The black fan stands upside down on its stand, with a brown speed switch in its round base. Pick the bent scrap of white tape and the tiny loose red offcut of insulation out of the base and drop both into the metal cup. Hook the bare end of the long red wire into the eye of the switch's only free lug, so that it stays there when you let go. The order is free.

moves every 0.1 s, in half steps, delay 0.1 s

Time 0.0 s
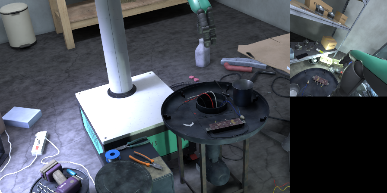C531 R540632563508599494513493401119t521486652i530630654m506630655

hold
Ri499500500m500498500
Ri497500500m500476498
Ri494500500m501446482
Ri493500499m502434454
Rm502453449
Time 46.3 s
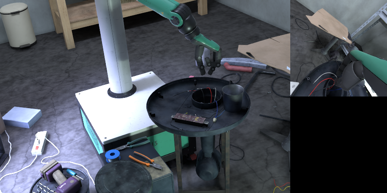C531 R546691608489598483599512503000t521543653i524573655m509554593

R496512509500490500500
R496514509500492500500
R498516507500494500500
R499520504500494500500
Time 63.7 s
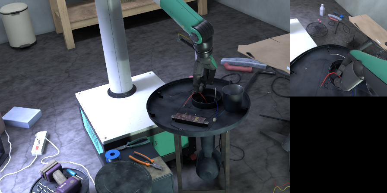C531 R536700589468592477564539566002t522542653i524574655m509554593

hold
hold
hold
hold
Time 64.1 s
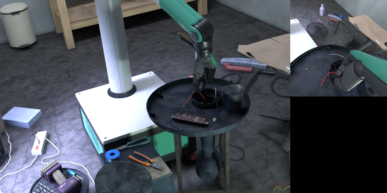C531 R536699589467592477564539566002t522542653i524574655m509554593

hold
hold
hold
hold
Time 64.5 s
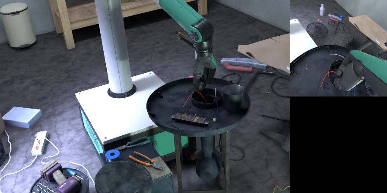C531 R536699589467592477564539566002t522542653i524574655m509554593

hold
hold
hold
hold
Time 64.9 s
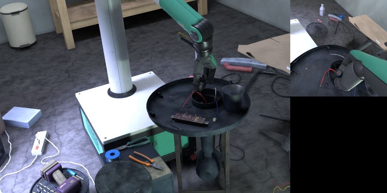C531 R536699589467592477564539566002t522542653i524574655m509554593

hold
hold
hold
hold
R500500500503500497500
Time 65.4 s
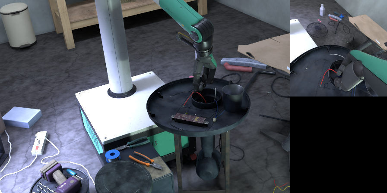C531 R536699589467592477564539566002t522542653i524574655m509554593

R499500502504498493500
R497500505505498486500
R494500508508500482500
R494500510510500475500
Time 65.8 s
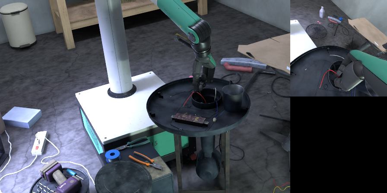C531 R536699590475595480566532568002t522542653i524574655m509554593

R491502513509502471500
R491502513506504467500
R491504515504504468500
R493504512503504470500
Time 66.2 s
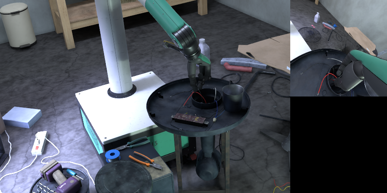C531 R535700593494599486572514568002t522542653i524574655m509554593

R494506510500504477500
R496512507498502486500
R499516502500500494500
R498516500
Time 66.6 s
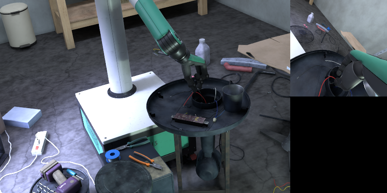C531 R535702595511598487575500567002t522542653i524574655m509554593

R500514500
R500514500
R500512498
R500510500
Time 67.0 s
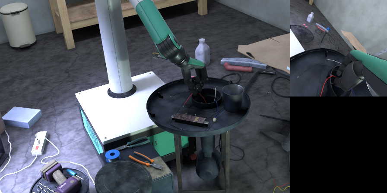C531 R535705595512599488575500567002t522542653i524574655m509554593

R500508500
hold
hold
hold
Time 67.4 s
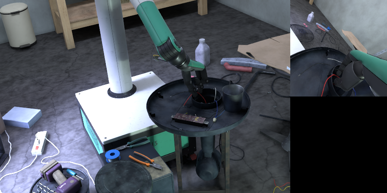C531 R535707595512599487575500567002t522542653i524574655m509554593

Rt500505500i501496500
hold
Rt500505500i501495500
Rt500505500i500495500
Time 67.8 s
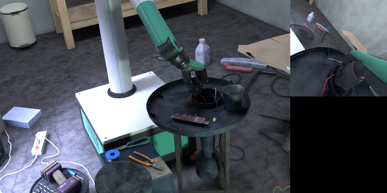C531 R535707595512599488575500567000t522547653i525570655m509554593

Rt500505500
Rt500505500i501495500
Rt500507499i501494499
Ri501493498
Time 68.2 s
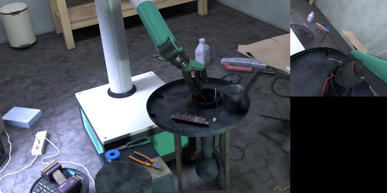C531 R535707595511599488575500567000t522549654i525568656m509554593

Rt500505498i501495499
Rt500508497i501492498m500500498
Rt501511496i502488496m500499496
Rt501513496
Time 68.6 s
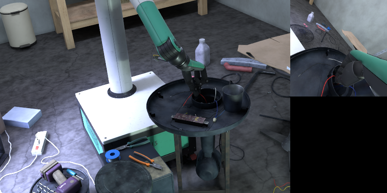C531 R535707595512599488575500567000t522550654i525565655m509554591

Rt501514496i502489496m500500496
Rm500500496
Rt501515496m500500496
Rm500500496
